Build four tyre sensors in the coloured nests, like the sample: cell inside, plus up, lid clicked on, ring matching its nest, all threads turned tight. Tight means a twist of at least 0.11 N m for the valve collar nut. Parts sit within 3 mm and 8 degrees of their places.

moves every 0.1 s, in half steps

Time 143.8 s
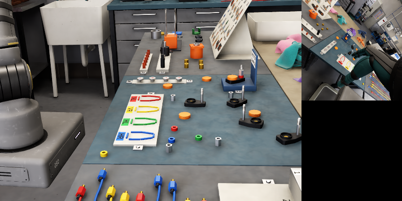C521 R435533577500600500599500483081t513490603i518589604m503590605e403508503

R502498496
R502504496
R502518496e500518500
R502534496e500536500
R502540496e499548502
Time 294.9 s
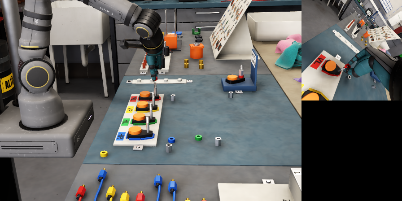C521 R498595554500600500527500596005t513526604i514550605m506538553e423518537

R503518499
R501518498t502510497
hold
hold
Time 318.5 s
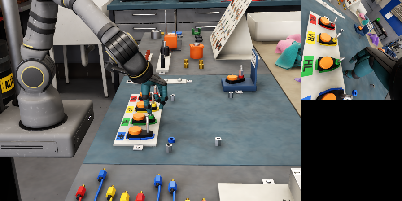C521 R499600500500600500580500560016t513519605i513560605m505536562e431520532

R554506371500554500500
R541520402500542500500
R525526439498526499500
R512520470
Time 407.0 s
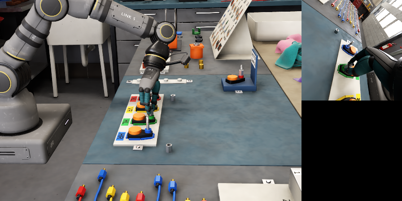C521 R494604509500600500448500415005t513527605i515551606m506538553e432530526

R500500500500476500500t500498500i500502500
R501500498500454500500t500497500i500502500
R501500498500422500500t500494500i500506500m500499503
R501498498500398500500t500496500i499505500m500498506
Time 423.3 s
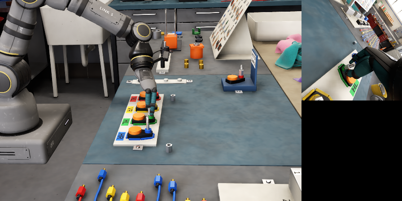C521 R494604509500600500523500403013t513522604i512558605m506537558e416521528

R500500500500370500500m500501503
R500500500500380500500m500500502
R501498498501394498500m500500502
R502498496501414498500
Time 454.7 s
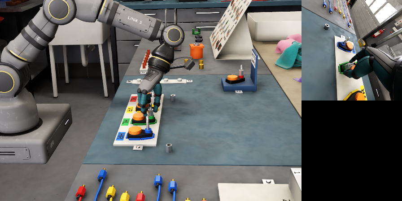C521 R494605509500600500427500432015t513520604i513558605m506536559e436534530

hold
Rm500500502
Rm499500501
hold
Rm500500501
Rm500500501
hold
hold
hold
R501498498
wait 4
R500498500
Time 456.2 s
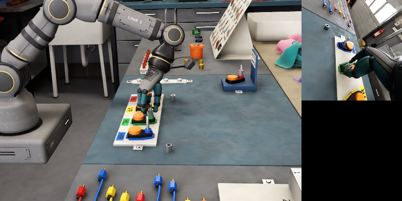C521 R494605509500600500427500432014t513520605i513558605m505536562e436534530

R500494500
R500480500
R501462498
R499450497
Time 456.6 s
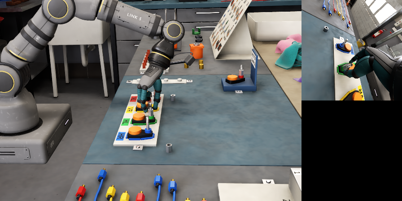C521 R494601509500600500427500432014t513520605i513558605m505536562e436534530

R498448499
R500464500
R500482500
hold
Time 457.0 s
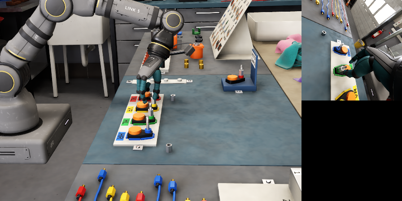C521 R494595509500600500427500432014t513520605i513558605m505536562e434532530

hold
hold
R504490506500482500500i500501500
R507482517500458500500
R514482531500426500500
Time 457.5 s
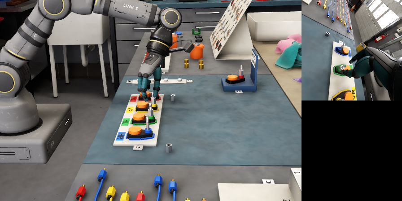C521 R494594511500600500438500422015t513520605i513559605m505536562e433531530

R517490542500400500500
R522496551500382500500
R522498551500376500500
R523498553500376500500
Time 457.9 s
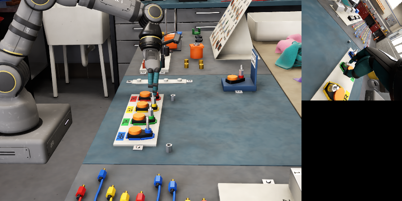C521 R498593519500600500501500400015t513520605i513559605m505536562e423524533

R521498553500376500500
R521498553500376500500
R521498553500374500500
R522498551501374498500
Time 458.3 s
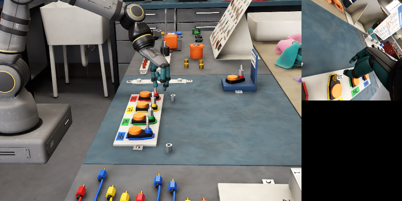C521 R502593528499600500569500427015t513520605i513559605m505536562e411520532

R522498551501376498500
R522498546501384498500
R523498544501390498500
R523498540503396499500
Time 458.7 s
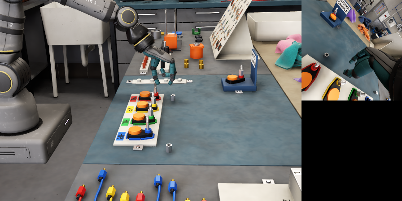C521 R505593537499600499599501488015t513520605i513559605m505536562e406518530

R523498540503396499500e527508468
R525498541503394499500
R525498545504388500500
R525502550504382500500
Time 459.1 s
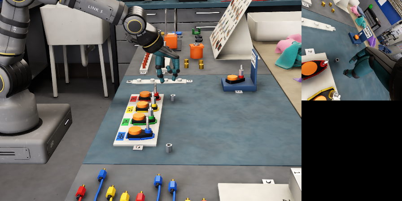C521 R508593545499600497587502550015t513520605i513559605m505536562e412520524

R524514552504378500500
R523530544504388500500
R516546530504420500500
R509552518504454500500
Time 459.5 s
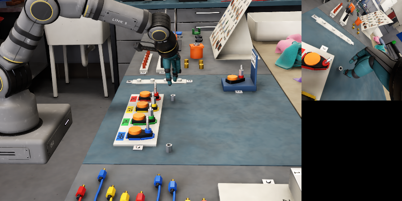C521 R512599552500600499544501590015t513520605i513559605m505536562e428529515

R504538506
hold
hold
hold
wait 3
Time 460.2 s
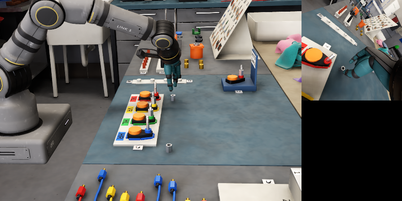C521 R512602552500600500539500592015t513520605i513559605m505536562e431533513

hold
R499498497
hold
hold
R500498500
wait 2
R500518500
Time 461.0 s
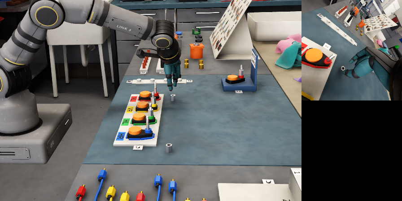C521 R512602552500600500540500592015t513520605i513559605m505536562e431532513

R500538500500498500500
R500548500
R500544500
R500528500
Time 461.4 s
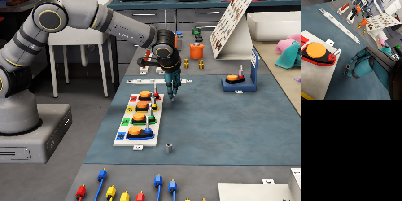C521 R512610553500600500539500592015t513520605i513559605m505536562e433534512

hold
hold
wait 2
Rt500506500i500495500
hold
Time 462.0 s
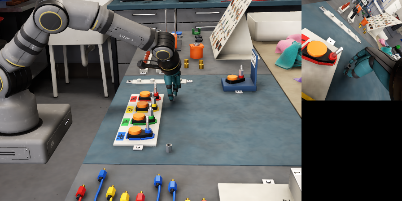C521 R512611553500600500539500592013t513522605i513558605m505536562e434535512

Rt500506500i500495500
Rt500506500i500495500
Rt500506500i500495500
Rt500506500i500495500
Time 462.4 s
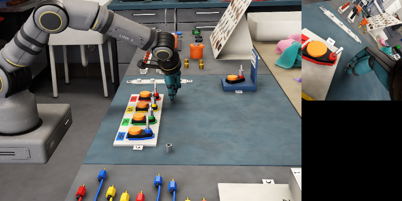C521 R512611553500600500539500592004t513528605i513552606m505536562e434535512

Rt500504498i500496498
Rt501510496i502490496m500500498
Rt502516493i503485494m500500497
Rt502517493i503485494
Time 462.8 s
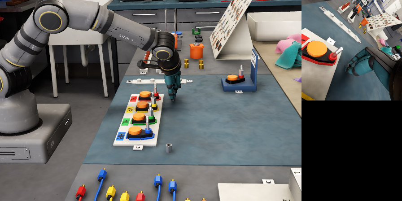C521 R512611553500600500539500592002t513530604i513551605m505537561e434535512

R501488498t501516494i502485494m500500497
R501470498m500500497
R496438498500492500500
R491406500500476500500m500500497
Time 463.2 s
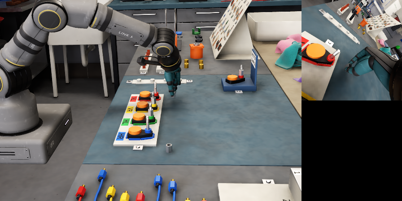C521 R512606553500600500538500593001t513530604i513551605m505537557e432534513

R481398502500450500500
R470414503500420500500
R462446504501398503500t502515494m500500498
R459472502501388503500
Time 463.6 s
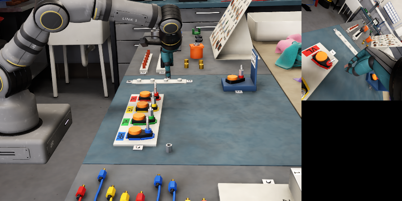C521 R508591553501600500499500600001t512530604i513551605m505537555e434535513

R456490503501384503500
R456498503499382502500m500501498
R461508503499394502500
R470518503499416502500
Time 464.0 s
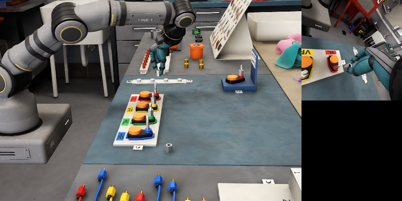C521 R501590554501600500437500578002t513530604i513551605m505538553e444544517

R479520501499446502500
R489514499
R496506500500490500500
hold
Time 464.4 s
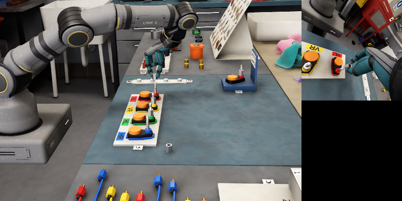C521 R498593554500600500421500561002t513530604i513551605m505538552e446547520

hold
hold
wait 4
R501508498
R502516496
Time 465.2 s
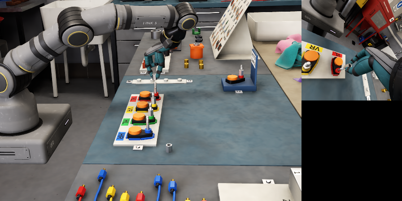C521 R498593554500600500420500560002t513530604i513551605m505538552e446547520

R502520496
R502518496
R501512498
hold
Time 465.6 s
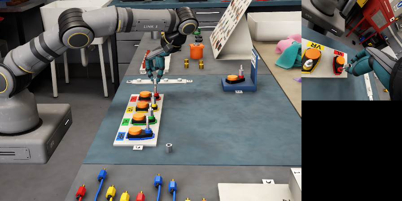C521 R498596554500600500420500561002t513530604i513551605m505538552e446548519

hold
hold
R498518499
R498534499
R499544497
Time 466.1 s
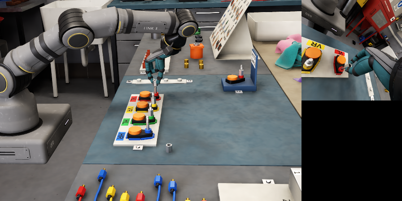C521 R498599554500600500420500561002t513530604i513551605m505538552e446548519

R501538498
R500524500
R500510500
hold
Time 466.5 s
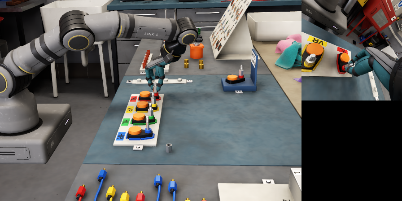C521 R498604554500600500420500560002t513530604i513551605m505538552e447549518

hold
R501504498500520500500
R501504498500544500500
R501504498500576500500
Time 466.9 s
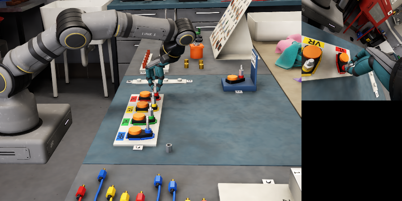C521 R498604554500600500430500572002t513530604i513551605m505538552e445547516

R501504498500600500500
R501504498500618500500
R501504498502628501500
R500504496502632501500
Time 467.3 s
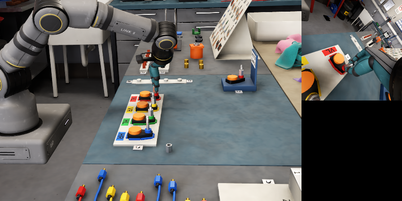C521 R498604554500600500491500600002t512529604i513550604m505538552e433535511

R500504496502632501500t503516494i502486495
R500504496500632500500
R499504497500632500500
R499504497500626500500
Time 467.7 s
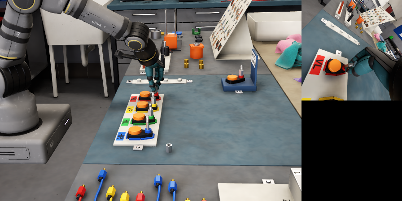C521 R498604554500600499563501578002t513530604i513550605m505538552e417523517

R499506497500616500500
R499504497500598500500
R499504497501580498500
R501504498501566498500
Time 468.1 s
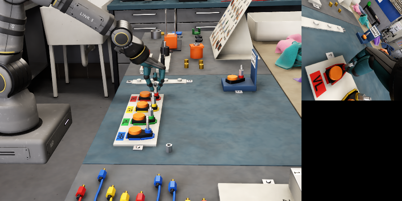C521 R498604553499600500595501532002t513530604i513551605m505538552e408519528

R500504500501558498500
R500504500500556500500
R498504499500560500500
R498504499499576502500
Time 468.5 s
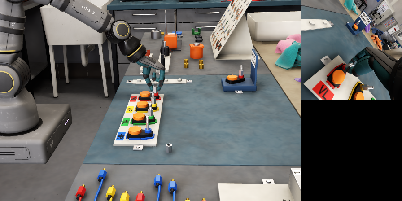C521 R498604554499600500600501498002t513530604i513551605m505538552e406518532

R501504498498592499500
R501504498498610499500
R501504498496622498500
R501504498498630499500
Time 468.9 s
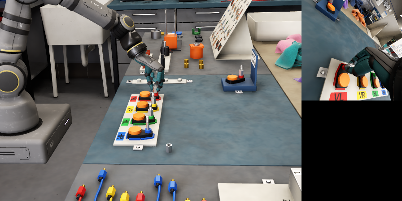C521 R498604554499600501579501439002t513530604i513551605m505538552e411520536

R501504498498632499500
R500504500498630499500
R500504500497622501500
R499504502497604501500
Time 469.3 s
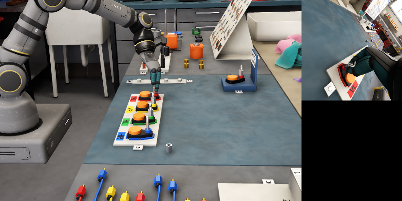C521 R498604554500600500517500401002t513530604i513551605m505538552e425527544

R500504500499582502500
R500504500500550500500
hold
R498504499500508500500
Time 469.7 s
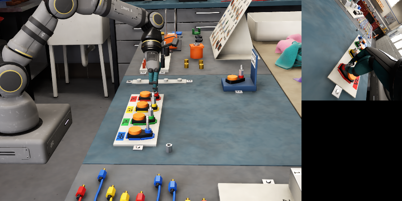C521 R498604554500600500489500401002t513530604i513551605m505538552e431533547

hold
Rt502514495i503484494
hold
R500502500t500507498i501492498
R500500500t499500500i499500500
Rt500499500i500501500
R500500500500498500500t500499500i500501500
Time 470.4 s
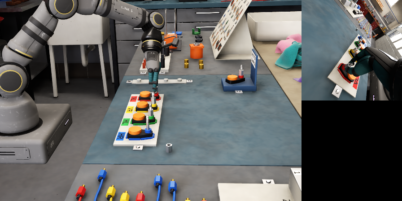C521 R498604554500600500488500401004t513529604i513553605m505538552e431533547

R499498497500486500500t500498500i500502500
R500498496500466500500t500497500i500502500
R501498494500440500500t500494500i500505500m500499504
R502498496500412500500i500503500m500500505
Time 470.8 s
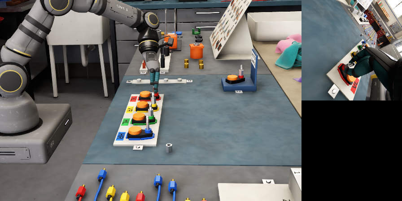C521 R498604554500600500511500401010t513524604i513557605m505537554e428530546

R502498496500392500500t500496500m500500506
R501498498500378500500m500500505
R500498500500372500500m500499504
R500498500500370500500t500499500m500499503
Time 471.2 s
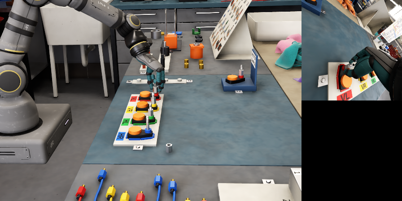C521 R498604554500600499574500432013t513522604i513558605m505536560e416522539

R500498500502376501500m500500502
R500500500502384501500
R501498498503400499500
R504498497501418498500
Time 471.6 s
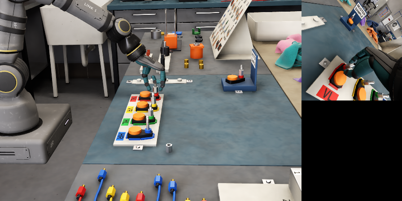C521 R498604554499600499600501493013t513521604i513558605m505537562e407519533

R504496497501434498500
R504498497501442498500
R504498497501444498500
R504500497501442498500
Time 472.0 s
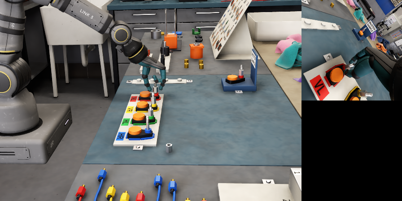C521 R498604554500600499596501528013t513521604i513558605m505537562e407518530

R503500499502430501500
R502500501502414501500e537514451
R502498501502396501500
R502496501503382499500
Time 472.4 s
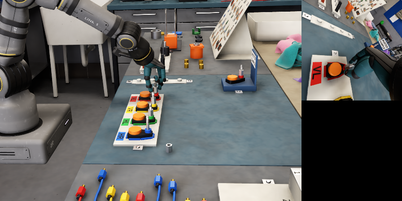C521 R498604554499600499570502571013t513521604i513558605m505537562e412520523

R502496501503374499500
R500498500503370499500
R501500498502368501500
R499502497500370500500
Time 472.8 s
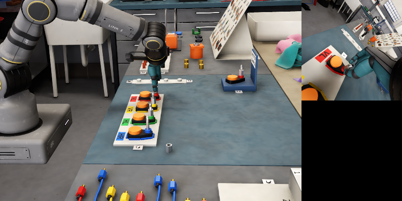C521 R498603554500600500500500600013t513521604i513558605m505537562e427529513

R499502497499372502500
R499502497499374502500
R499502497499388502500
R499504497497408501500
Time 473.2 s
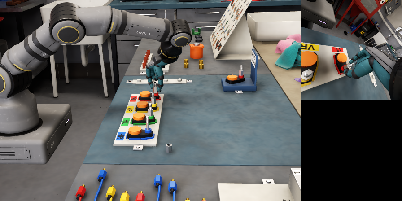C521 R498604554500600501435499576013t513521604i513558605m505537562e442543514

R498502499497436501500
hold
hold
R498500499500496500500
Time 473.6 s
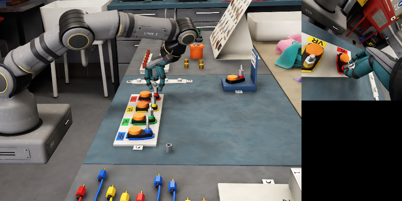C521 R498604554500600500420500561013t513521604i513558605m505537562e447548519

hold
hold
Rt500502500i500497500
Rt500504500i500495500
Ri500495500
